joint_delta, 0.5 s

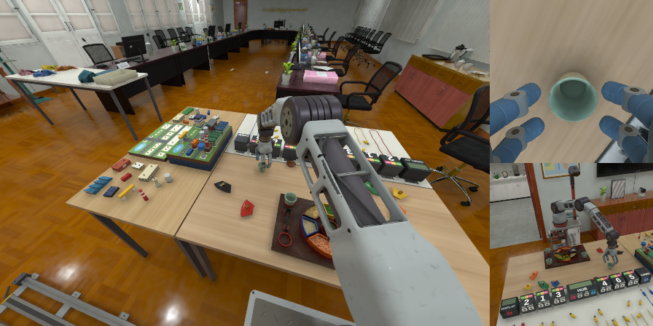R joints -23 69 55 0 57 -6, 918 291 68, -1 -1 -100, 87 49 -1, 55, tips 19 -35 147, 18 36 146, -18 35 146, -18 -35 146. Torso joints 496. Base. Head 15 42. Camera 246 212 674, 71 19 -67, 26 -97 0

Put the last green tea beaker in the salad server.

R501509495500491498501t500500500i500500500m500500500r500500500 B500500500 E500500
